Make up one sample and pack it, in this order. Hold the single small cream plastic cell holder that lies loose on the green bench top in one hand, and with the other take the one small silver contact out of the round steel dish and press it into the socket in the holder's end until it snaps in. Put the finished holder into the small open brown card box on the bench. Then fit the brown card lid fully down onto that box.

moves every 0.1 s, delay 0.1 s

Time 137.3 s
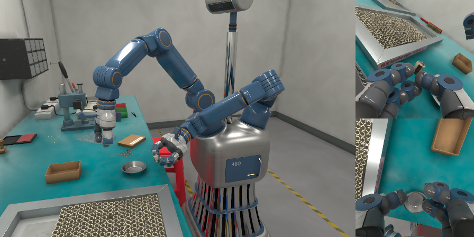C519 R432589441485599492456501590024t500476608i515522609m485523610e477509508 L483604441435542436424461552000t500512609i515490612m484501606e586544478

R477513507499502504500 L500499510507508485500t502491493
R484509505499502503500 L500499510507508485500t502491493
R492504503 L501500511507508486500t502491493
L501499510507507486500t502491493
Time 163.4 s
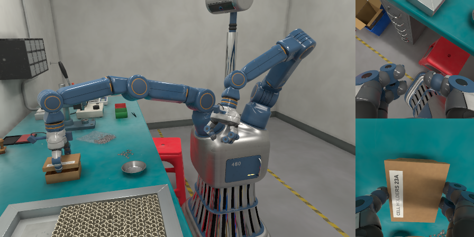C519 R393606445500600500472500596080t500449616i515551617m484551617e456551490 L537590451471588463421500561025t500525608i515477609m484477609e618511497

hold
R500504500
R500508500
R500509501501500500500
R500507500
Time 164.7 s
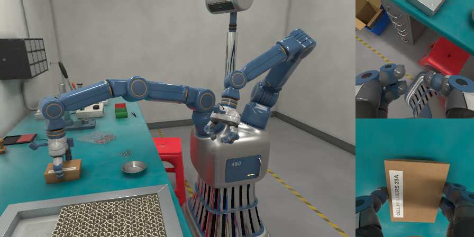C519 R393613445500600501472499596080t500449616i515551617m484551617e456552490 L537590451471588463421500561025t500525608i515477609m484477609e618511497

R500503500
R500503501
hold
R500503500
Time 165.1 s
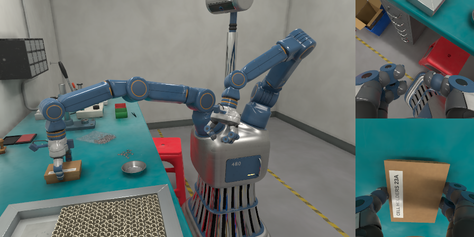C519 R393614445499600501472499596080t500449616i515551617m484551617e456552490 L537589451471588463421500561025t500525608i515477609m484477609e618511497

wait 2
R500502500t500507500i500494500m500494500
R500501500t500502500i500498500m500498500
Rt500499500i500501500m500501500
R500501500t500499500i500501500m500501500
Rt500498500i500502500m500502500
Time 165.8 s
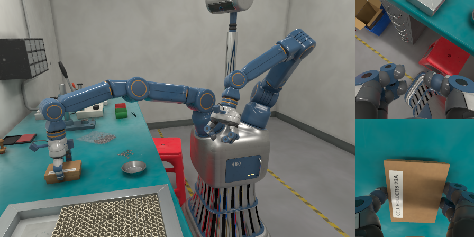C519 R393614445500600501472499596083t500447616i515553617m484552617e456553490 L537590451471588463421500561025t500525608i515477609m484477609e618511497

Rt500498500i500502500m500502500
Rt500494500i500506500m500506500
Rt500489500i500510500m500510500
Rt500489500i500509500m500510500
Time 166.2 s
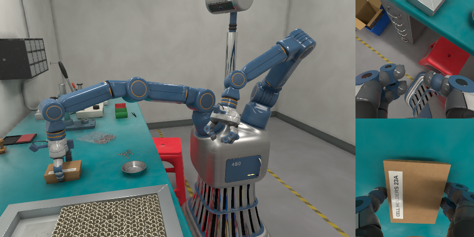C519 R393614445500600501472499596094t500442616i515558617m484558617e456553490 L537590451471588463421500561025t500525608i515477609m484477609e618511497

Ri500507500
hold
R501494501
R502487501
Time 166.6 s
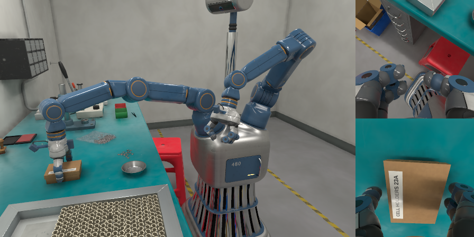C519 R393614445500600501472499596108t500434616i515564617m484564617e456553490 L537590451471588463421500561025t500525608i515477609m484477609e618511497

R504480502
R507475502499500501500
R513470503498500505500
R520467506498500508500e520441522
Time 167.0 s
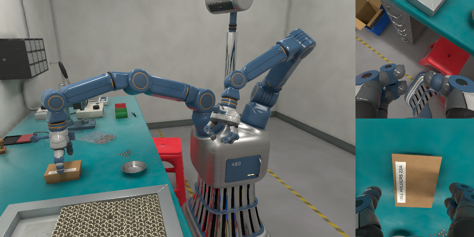C519 R396603446496600499472500596108t500434616i515565617m484564617e459539494 L537590450471588463421500561025t500525608i515477609m484477609e618511497

R524467507498500510500e525443524
R524471506497500510500
R522476506498500509500
R519481505498500507500
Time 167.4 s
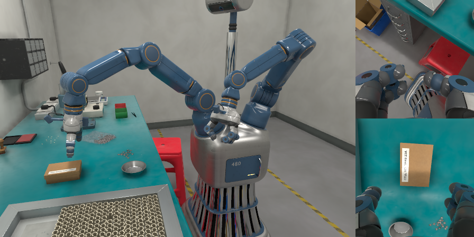C519 R407590449481598496472499596108t500434616i515565617m484564617e471516503 L537590451471588463421500561025t500525608i515477609m484477609e618511497

R512487504499500505500
R505494502
R501499500
hold
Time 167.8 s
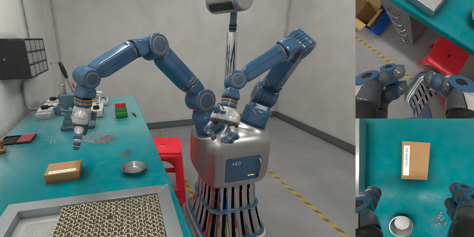C519 R410586450476597495472498596108t500434616i515565617m484564617e475512505 L537590451471588463421500561025t500525608i515477609m484477609e618511497

hold
hold
hold
hold
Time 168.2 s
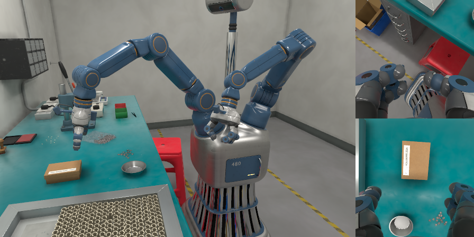C519 R410586450477597495472498596108t500434616i515565617m484564617e475512505 L537590451471588463421500561025t500525608i515477609m484477609e618511497

hold
hold
hold
hold
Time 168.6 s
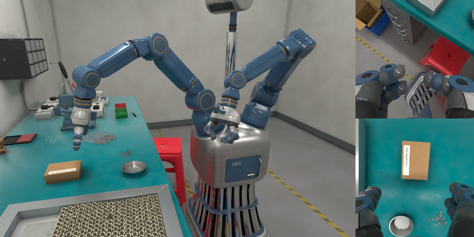C519 R410586450477597495472498596108t500434616i515565617m484564617e475512505 L537590451471588463421500561025t500525608i515477609m484477609e618511497

done
